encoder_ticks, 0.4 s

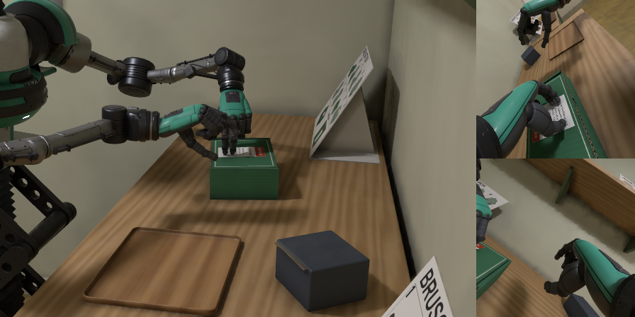R joints 67 50 -81 123 160 57 -91, 558 -56 167, 75 19 -64, 61 17 77, 35, tips 15 13 125, 15 81 126, 7 44 74, -10 40 66, -21 39 60. L joints 55 43 -40 90 87 -79 -43, 530 163 90, 1 -3 -100, -28 96 -3, 37, tips 15 -20 124, 24 -72 126, 6 -72 125, -10 -40 66, -21 -39 60. Torso joints 269. Base. Camera 768 -1230 533, -14 94 -32, 99 16 2
2806,2621,1128,3447,3865,2692,1014,35,15,13,125,15,81,126,7,44,74,-10,40,66,-21,39,60,2675,2538,1593,3072,3033,1152,1556,37,15,-20,124,24,-72,126,6,-72,125,-10,-40,66,-21,-39,60,269,0,0,2048

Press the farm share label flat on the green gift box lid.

2807,2620,1128,3447,3866,2693,1013,41,15,8,125,15,85,126,7,43,74,-10,41,66,-22,39,59,2691,2533,1597,3063,3039,1138,1558,37,16,-21,124,24,-72,125,6,-73,125,-10,-40,66,-21,-39,60,268,0,0,2048
